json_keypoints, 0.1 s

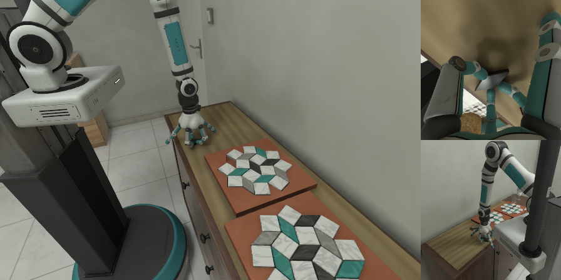R 416 118 816, 0 0 -100, 31 -95 0, 29, tips 0 -23 132, 108 -35 133, 13 18 132, -13 19 132, -108 -35 133. Base. Camera 486 -600 1315, 0 82 -57, 100 -4 -6
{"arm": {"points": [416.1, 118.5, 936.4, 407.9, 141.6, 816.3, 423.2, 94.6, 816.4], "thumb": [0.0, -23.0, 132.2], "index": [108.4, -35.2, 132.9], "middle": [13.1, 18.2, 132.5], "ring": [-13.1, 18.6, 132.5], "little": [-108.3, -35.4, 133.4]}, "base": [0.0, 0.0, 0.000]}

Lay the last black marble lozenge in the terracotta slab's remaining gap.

{"arm": {"points": [416.4, 118.1, 939.5, 408.8, 139.3, 819.4, 422.8, 96.1, 819.5], "thumb": [0.0, -20.7, 130.9], "index": [102.4, -33.2, 136.9], "middle": [11.4, 16.4, 130.5], "ring": [-11.5, 16.3, 130.8], "little": [-108.1, -35.1, 133.7]}, "base": [0.0, -0.1, 0.000]}
